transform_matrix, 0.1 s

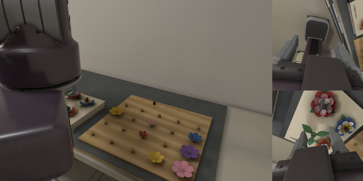R 464 -228 105, -1 -1 -100, -14 -99 1, 57. L 349 29 276, 0 0 -100, 0 -100 0, 94. Base. Camera -285 -218 469, 82 -36 -44, -39 -92 4
right matrix: 0.990 -0.138 -0.010 0.464 -0.138 -0.990 -0.005 -0.228 -0.009 0.007 -1.000 0.105; gripper: 0.057
left matrix: 1.000 0.000 0.000 0.349 0.000 -1.000 0.002 0.029 0.000 -0.002 -1.000 0.276; gripper: 0.094
base: 0.000 0.000 0.000

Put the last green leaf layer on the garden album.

right matrix: 0.998 -0.070 -0.007 0.474 -0.070 -0.998 0.006 -0.200 -0.007 -0.005 -1.000 0.099; gripper: 0.056
left matrix: 1.000 0.000 0.000 0.349 0.000 -1.000 0.001 0.029 0.000 -0.001 -1.000 0.276
